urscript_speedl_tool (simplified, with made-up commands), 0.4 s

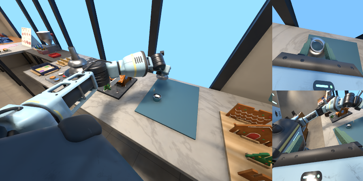R 293 126 93, -90 18 40, 44 28 85, 110. L 200 327 605, 41 64 65, 84 1 -54, 44. Base. Camera 437, 0 64 77, 100 0 0

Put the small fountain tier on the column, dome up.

right: speedl(in_tool([0.000, 0.000, 0.000, 0.00, 0.00, 0.00]), a=5)
right: rq_move(0)
left: speedl(in_tool([0.013, -0.184, -0.152, 0.14, -0.01, -0.13]), a=5)
left: rq_move(175)
set_base([0.000, 0.000, 0.000])
